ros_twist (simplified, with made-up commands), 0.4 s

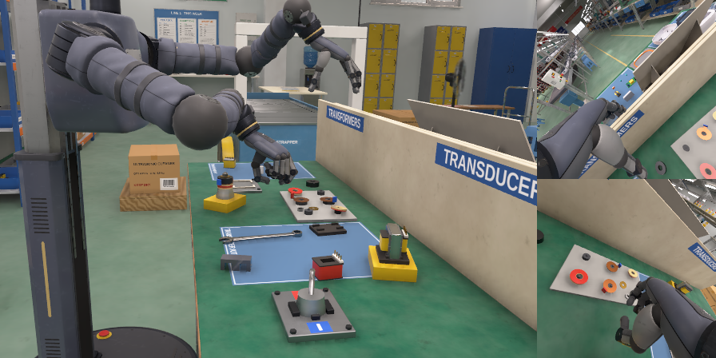R 464 -91 58, 2 -2 -100, 97 -23 3, 11, tips 18 29 106, 17 65 108, 6 44 74, -10 40 66, -21 39 59. L 616 89 283, 0 0 -100, -100 0 0, 96, tips 15 12 123, 21 -106 124, 4 -106 125, -13 -107 122, -28 -104 102. Base. Camera 464 -1218 358, -1 97 -24, 100 2 2

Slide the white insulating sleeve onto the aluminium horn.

right_twist: {linear: {x: -0.029, y: 0.274, z: -0.016}, angular: {x: 0.00, y: 0.01, z: 0.70}}
right_gripper: {position: 0.010}
right_thumb: {thumb_x: 0.000, thumb_y: 0.000, thumb_z: 0.000}
right_index: {index_x: 0.000, index_y: 0.000, index_z: 0.000}
right_middle: {middle_x: 0.000, middle_y: 0.000, middle_z: 0.000}
right_ring: {ring_x: 0.000, ring_y: 0.000, ring_z: 0.000}
right_little: {little_x: 0.000, little_y: 0.000, little_z: 0.000}
left_twist: {linear: {x: 0.000, y: 0.000, z: 0.000}, angular: {x: 0.00, y: 0.00, z: 0.00}}
left_gripper: {position: 0.096}
left_thumb: {thumb_x: 0.000, thumb_y: 0.000, thumb_z: 0.000}
left_index: {index_x: 0.000, index_y: 0.000, index_z: 0.000}
left_middle: {middle_x: 0.000, middle_y: 0.000, middle_z: 0.000}
left_ring: {ring_x: 0.000, ring_y: 0.000, ring_z: 0.000}
left_little: {little_x: 0.000, little_y: 0.000, little_z: 0.000}
cmd_vel: {linear: {x: 0.000, y: 0.000}, angular: {z: 0.000}}
